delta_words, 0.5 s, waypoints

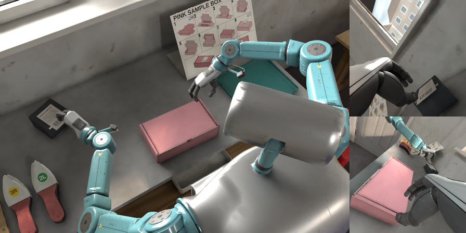R 112 1015 793, 0 100 -9, -95 -3 -31, 44, tips 15 17 124, 21 76 125, 4 76 125. L -409 1021 680, -61 68 41, 56 73 -38, 25, tips 15 -27 124, 21 -66 126, 4 -66 125. Base. Camera 1931, 0 82 57, 100 0 0

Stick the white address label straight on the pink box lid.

R right 0 open 1t500500500i500500500m500500500 L left 22 down 50 away 19 tipaway 7 tipleft 10 close 1t500500500i500500500m500500500 B500500500
